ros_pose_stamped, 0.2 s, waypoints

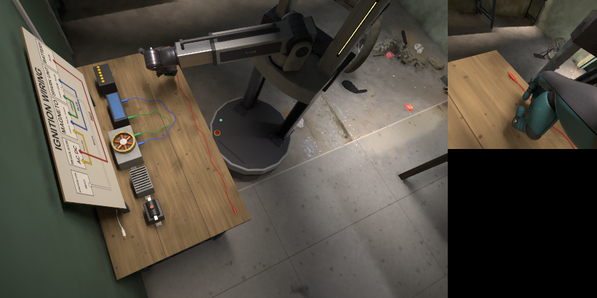R 428 -409 885, 11 -19 -97, -99 5 -13, 2, tips 18 33 104, 18 63 105, 7 36 86, -8 31 78, -18 32 70. Base. Camera 1002 291 2019, -39 -18 -91, -66 74 14
pose: {position: {x: 0.4278, y: -0.4094, z: 0.8851}, orientation: {x: 0.678, y: -0.726, z: 0.111, w: 0.025}}
gripper: {position: 0.0021}
thumb: {thumb_x: 0.0177, thumb_y: 0.0327, thumb_z: 0.1038}
index: {index_x: 0.0181, index_y: 0.0634, index_z: 0.1046}
middle: {middle_x: 0.0065, middle_y: 0.0362, middle_z: 0.0863}
ring: {ring_x: -0.0084, ring_y: 0.0314, ring_z: 0.0784}
little: {little_x: -0.0185, little_y: 0.0325, little_z: 0.0705}
base: {forward: 0.0000, left: 0.0000, turn_left: 0.000}

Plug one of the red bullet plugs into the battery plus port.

pose: {position: {x: 0.3841, y: -0.4282, z: 0.8754}, orientation: {x: 0.621, y: -0.776, z: 0.099, w: 0.048}}
thumb: {thumb_x: 0.0177, thumb_y: 0.0326, thumb_z: 0.1038}
index: {index_x: 0.0177, index_y: 0.0631, index_z: 0.1044}
middle: {middle_x: 0.0063, middle_y: 0.0358, middle_z: 0.0860}
ring: {ring_x: -0.0085, ring_y: 0.0317, ring_z: 0.0774}
little: {little_x: -0.0181, little_y: 0.0321, little_z: 0.0701}
